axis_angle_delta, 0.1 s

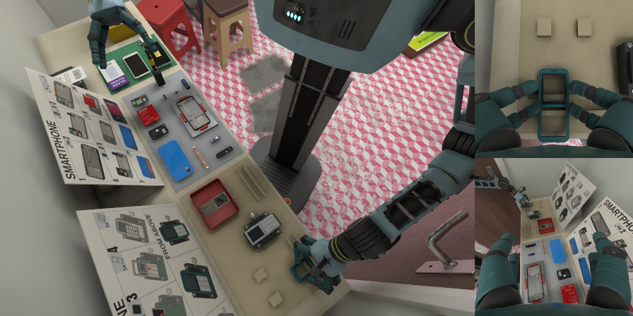R 303 -393 336, 49 70 -52, 80 -59 -5, 112, tips 19 -66 131, 19 66 131, -19 66 131, -19 -66 131. L 461 243 16, 45 -21 -87, -42 -91 0, 38, tips 19 27 111, 19 -27 111, -19 -27 111, -19 26 111. Base. Camera 555 103 736, -35 -25 -90, -54 84 -3

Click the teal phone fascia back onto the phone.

right position: 0.0 0.0 0.0
left position: 0.0 0.0 -0.1; rotation: -0.50 -0.64 0.59 0.1; gripper: 3.1; thumb: 0.0 -0.3 -0.2; index: 0.0 0.3 -0.2; middle: 0.0 0.3 -0.2; ring: 0.0 -0.3 -0.2
base: 0.0 0.0 0.0
